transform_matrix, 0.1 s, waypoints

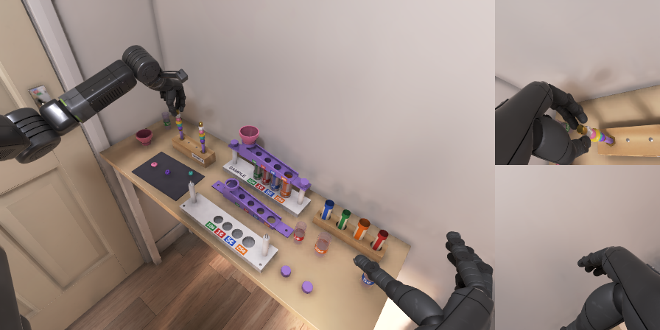R 470 -214 337, 58 76 -29, 81 -53 24, 96, tips 15 -12 123, 21 106 124, 4 106 125, -13 107 122, -28 104 102. L 521 533 162, 0 0 -100, -82 -58 0, 16, tips 15 -31 124, 24 -63 126, 6 -62 125, -10 -40 62, -22 -39 57. Base. Camera 189 -222 659, 47 56 -68, 77 -64 2
right matrix: -0.031 0.814 0.580 0.470 0.374 -0.529 0.762 -0.214 0.927 0.241 -0.288 0.337; gripper: 0.096; thumb: 0.015 -0.012 0.123; index: 0.021 0.106 0.124; middle: 0.004 0.106 0.125; ring: -0.013 0.107 0.122; little: -0.028 0.104 0.102
left matrix: 0.578 -0.816 0.001 0.521 -0.816 -0.578 0.000 0.533 0.000 -0.001 -1.000 0.162; gripper: 0.016; thumb: 0.015 -0.031 0.124; index: 0.024 -0.063 0.126; middle: 0.006 -0.062 0.125; ring: -0.010 -0.040 0.062; little: -0.022 -0.039 0.057
base: 0.000 0.000 0.000

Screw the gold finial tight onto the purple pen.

right matrix: -0.031 0.814 0.580 0.470 0.373 -0.529 0.762 -0.214 0.927 0.240 -0.288 0.336
left matrix: 0.775 -0.632 -0.003 0.521 -0.632 -0.775 -0.001 0.532 -0.001 0.002 -1.000 0.161; gripper: 0.017; thumb: 0.015 -0.032 0.124; index: 0.024 -0.062 0.126; ring: -0.010 -0.040 0.063; little: -0.022 -0.039 0.058
base: -0.001 0.001 0.000
